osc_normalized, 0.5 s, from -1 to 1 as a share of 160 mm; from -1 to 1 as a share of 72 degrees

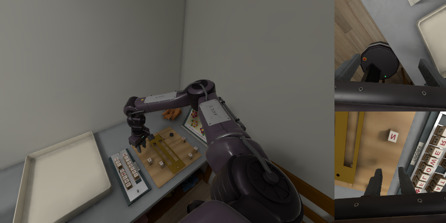R 527 -319 90, 0 0 -100, -16 99 0, 30. L 444 267 292, 0 0 -100, 67 -75 0, 110. Base. Camera 115 -66 669, 54 -61 -58, -75 -66 0

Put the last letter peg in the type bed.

[-0.502, -0.674, 0.000, 0.000, 0.000, 0.431, 0.46, -0.001, -0.005, 0.002, 0.000, 0.000, 0.000, -1.00, 0.000, 0.000, 0.000]
